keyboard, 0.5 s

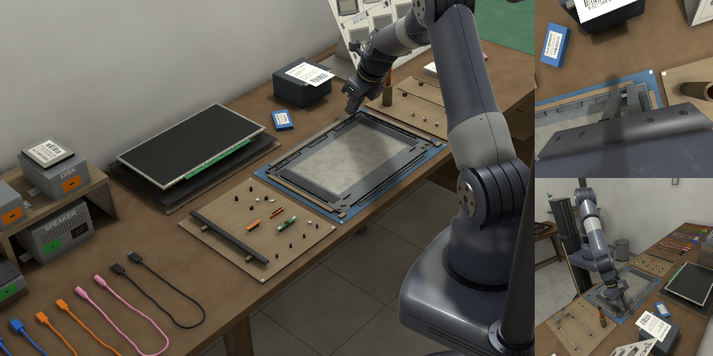R 149 974 1558, -29 91 30, 72 0 69, 13. Camera 1816, -4 60 80, 100 7 0

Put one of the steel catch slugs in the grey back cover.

> d1 f8 w4 x3
